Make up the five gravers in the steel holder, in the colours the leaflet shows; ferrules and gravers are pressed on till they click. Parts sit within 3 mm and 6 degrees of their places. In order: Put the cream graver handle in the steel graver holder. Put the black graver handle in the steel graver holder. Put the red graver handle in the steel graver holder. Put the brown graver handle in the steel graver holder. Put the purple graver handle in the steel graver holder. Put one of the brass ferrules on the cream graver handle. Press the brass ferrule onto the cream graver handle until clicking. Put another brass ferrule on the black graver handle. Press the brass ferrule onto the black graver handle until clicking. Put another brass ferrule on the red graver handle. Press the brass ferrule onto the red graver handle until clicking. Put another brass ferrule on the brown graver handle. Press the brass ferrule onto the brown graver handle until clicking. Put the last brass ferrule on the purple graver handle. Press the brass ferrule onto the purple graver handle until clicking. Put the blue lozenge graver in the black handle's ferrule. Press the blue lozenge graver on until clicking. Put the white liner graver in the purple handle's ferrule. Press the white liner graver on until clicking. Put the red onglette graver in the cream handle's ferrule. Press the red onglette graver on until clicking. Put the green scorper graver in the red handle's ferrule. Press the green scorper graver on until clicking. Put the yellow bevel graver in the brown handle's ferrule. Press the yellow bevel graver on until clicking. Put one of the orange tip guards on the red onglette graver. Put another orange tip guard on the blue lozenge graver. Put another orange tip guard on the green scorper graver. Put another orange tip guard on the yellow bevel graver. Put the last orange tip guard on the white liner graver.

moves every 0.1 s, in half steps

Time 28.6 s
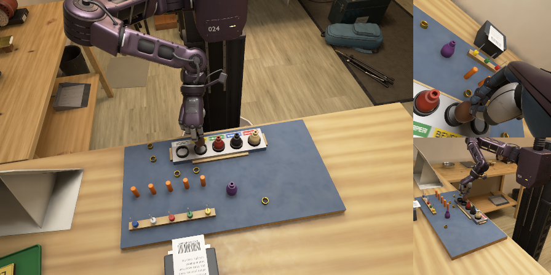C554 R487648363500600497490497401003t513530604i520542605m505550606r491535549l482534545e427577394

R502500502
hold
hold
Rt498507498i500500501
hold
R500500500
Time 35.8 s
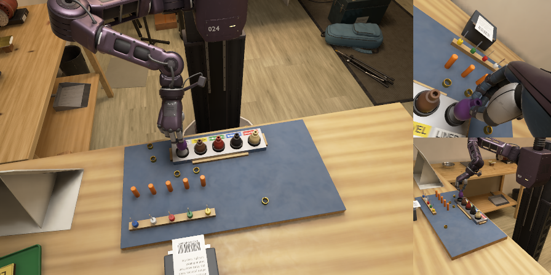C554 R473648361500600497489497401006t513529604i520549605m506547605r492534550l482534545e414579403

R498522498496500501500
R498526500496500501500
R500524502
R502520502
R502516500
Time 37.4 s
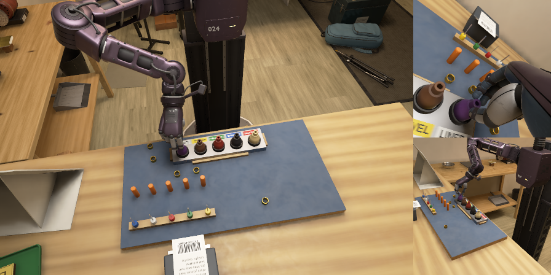C554 R472654360499600495489495401012t513526604i520552605m506550605r492534550l482534545e415583401

R502486500500502500500t500494500i500507500m500509500r500500503l501499502
R504482499500514500500t500497500l501499503e514484492
R509480496500526500500r500501503l500499503
R517486485500534500500r500500502l500499502
R525496474502536500500r500500502e555484463
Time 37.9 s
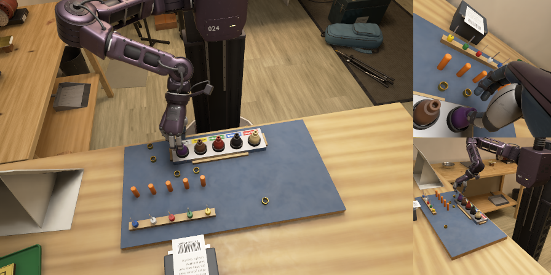C554 R474650358499600496470495405024t512521604i520558605m506558605r492534554l482533549e420580398

R530504469502536500500l500500501e570478460
R530508469500536500500e576476463
R528514470500536500500r500499501e575484467
R525518474500536500500e574490471
R525522476500536500500e572498474
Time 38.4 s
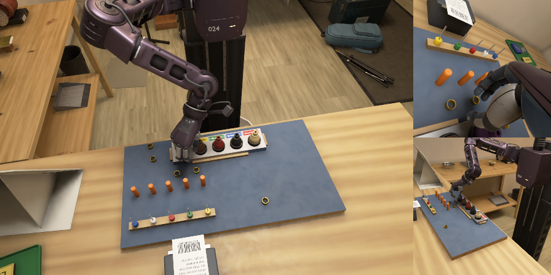C554 R481654350498600497440497420024t513521604i520558605m506558605r492534556l482533550e439576388

R522526480500536500500e569502478
R517528487500536500500e562504483
R510526492500536500500e555504488
R505518497500534500500e548498492
R504512501500530500500e540498495
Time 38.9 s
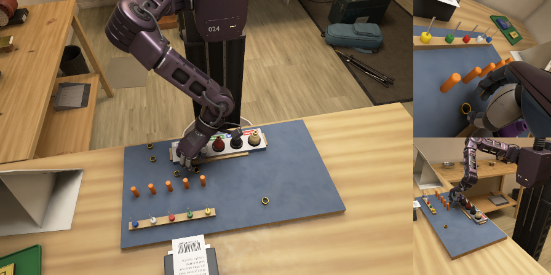C554 R484661346498600498418497443024t513521604i520558605m506558605r492533556l482533550e455576384

R504506501500518500500e523498498
R502502502
hold
hold
hold
hold
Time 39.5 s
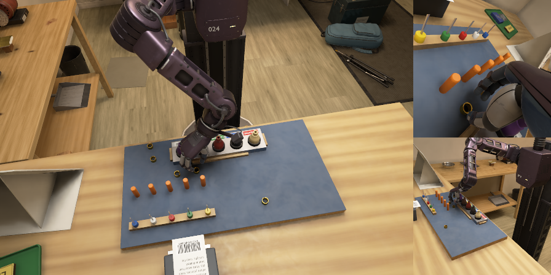C554 R484661346498600499415497447024t513521604i520558605m506558605r492533556l482533550e458576384

R498512500
R494524499
R496530501
R500528502
R504524503
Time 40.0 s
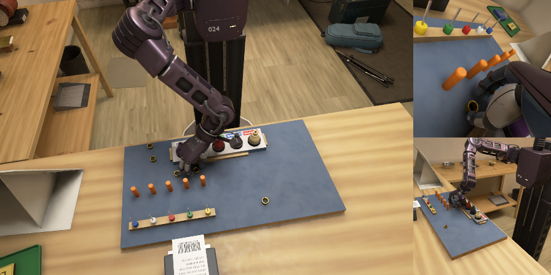C554 R483667346498600499415498447024t513521604i520558605m506558605r492533556l482533550e458580383

R504514503
R502506502
hold
hold
Rt500505500i500495500m500494500
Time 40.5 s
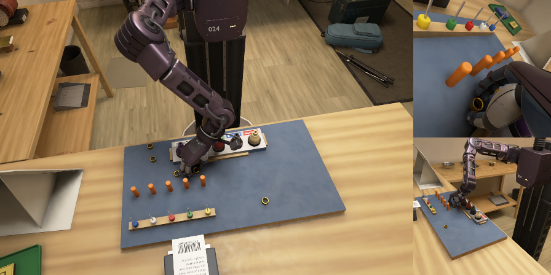C554 R483669346498600499415498447024t513521604i520558605m506558605r492533556l482533550e459582383

hold
Rt500505500i500495500m500494500
Rt500505500i500494500m500494500
Rt500505500i500495500m500494500
Rt500501500i500494500m500498500
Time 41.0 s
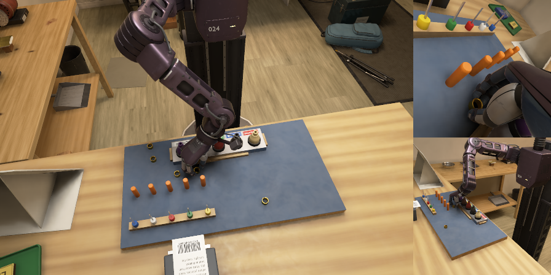C554 R483669346498600499415498447012t513525605i521550606m506550606r492533556l482533550e459582383

Rt500505498i499498499m499498498
Rt501510497i499497498m499496497r500501498l501500499
Rt501515495i498495497m499494497r500500497l501500498
hold
R502498502r500500498l501500498
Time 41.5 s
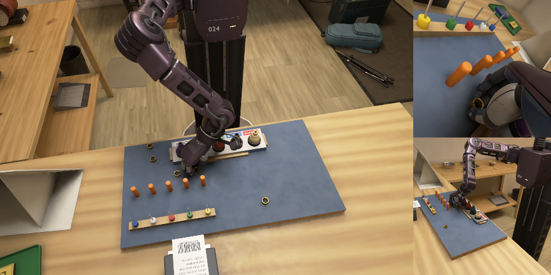C554 R483669346498600499415498447010t512527604i520550605m505549605r492533553l482533548e459582383

R502488502500496500500i499494498r500500498l501500498
R506474503500490500500r500500498
R517458509500484500500r500500498l500500498e499464508
R531446518500480500500e504454511
R550440527500478500500t501512497r500500498l500500498e518450511
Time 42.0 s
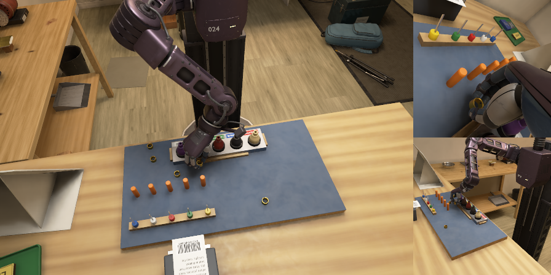C554 R487660348498600499422498437010t512527604i520550605m505550605r492533550l483533545e458575384

R565440532500478500500e540442515
R574446538500478500500e552444517
R580452541500478500500r500501498l500501499e550458517
R582458543500478500500
R584464544500478500500
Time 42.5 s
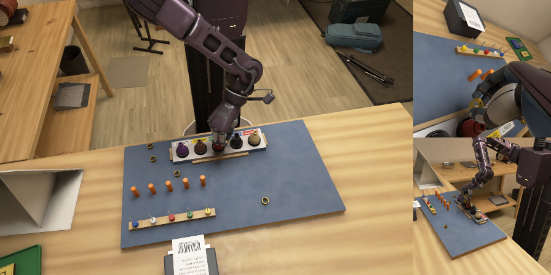C554 R507647358498600498437497423010t512527605i520550605m505550605r492534548l482534543e470563388

R586470544500478500500e556480516
R586478544500478500500t501512496r499501499l500501500e563478522
R578488540500478500500e558486518
R563500534502480500500e538508505
R543510522502480500500e516522493
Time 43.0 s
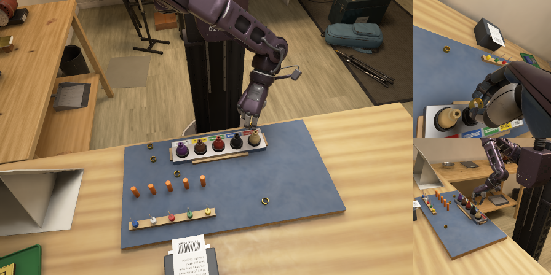C554 R527644368498600498453497412010t512527604i520550605m505550605r491535547l482535543e483560392

R522518512500482498500e502524488
R509512506e497514491
hold
R502498502500500500500
hold
R500502500
